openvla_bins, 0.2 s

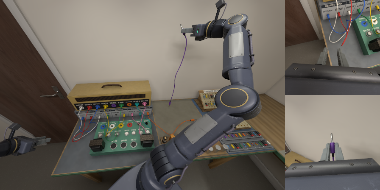R 238 -362 535, -58 -43 69, 81 -38 44, 12. L -564 257 551, 15 22 97, 97 16 -18, 28. Base. Head -40 41. Camera 760, 0 -75 -66

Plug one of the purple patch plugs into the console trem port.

128 128 128 128 128 128 0 128 128 128 128 128 128 64 128 128 128 128 128
